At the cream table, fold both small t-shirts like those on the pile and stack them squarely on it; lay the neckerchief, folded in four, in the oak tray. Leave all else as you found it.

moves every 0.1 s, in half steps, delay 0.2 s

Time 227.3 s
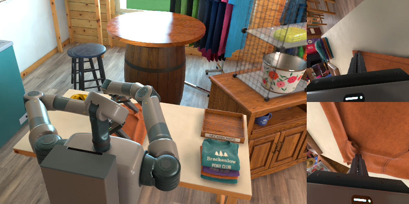C533 R482755614559578523423545545003e500683539 L481756533568571480432570520002e352703555

L484498502
L490498500
hold
hold
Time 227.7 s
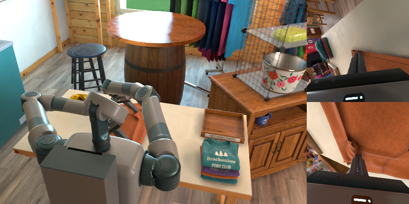C533 R482755614559578523423545545003e500683539 L478756534568571481432571520002e349703553

hold
hold
R502498496500500500510 L500498497500500500510
R502498496500500500506 L500498497500500500506
hold
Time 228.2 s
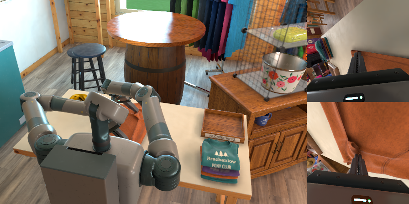C533 R482755614559578523423545545003e500683539 L478756534568571481432571520008e348703553

hold
hold
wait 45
R502496499500500500507 L502498499500500500508
R502494499 L502496499
